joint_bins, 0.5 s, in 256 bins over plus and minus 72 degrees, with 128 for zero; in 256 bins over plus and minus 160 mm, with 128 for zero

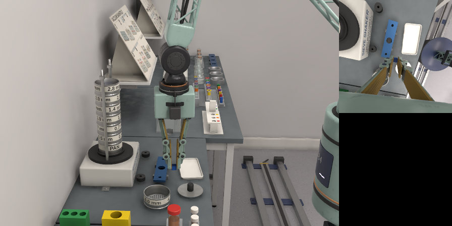R joints -4 41 128 -5 11 94, 621 36 87, -1 -2 -100, -100 -8 1, 15. Torso joints 150. Camera 595 1161 703, 3 -93 -37, -100 -4 0

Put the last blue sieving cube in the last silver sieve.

114 131 116 127 137 155 14 128
